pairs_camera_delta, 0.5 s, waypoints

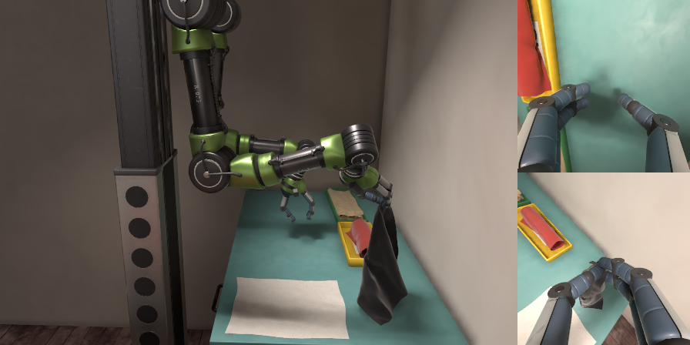R 323 72 1141, 66 55 51, 67 -13 -73, 0, tips 0 -8 146, 12 1 146, -12 3 147. L 148 154 1563, 24 93 26, -97 22 12, 39, tips 0 29 145, 12 -27 147, -12 -28 147. Base. Camera 1491, -1 -96 -28

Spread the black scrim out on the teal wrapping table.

R: position x=-5 y=-85 z=-17 rotation rx=+18.1 ry=+12.0 rz=+0.5 thumb thumb_x=+0 thumb_y=+25 thumb_z=-14 index index_x=+0 index_y=-18 index_z=-9 middle middle_x=+0 middle_y=-19 middle_z=-10 | L: position x=+0 y=+0 z=+1 grip=-1 thumb thumb_x=+0 thumb_y=+0 thumb_z=+0 index index_x=+0 index_y=+0 index_z=+0 middle middle_x=+0 middle_y=+1 middle_z=-1 | base forward=+0 left=+0 turn_left=+0.0
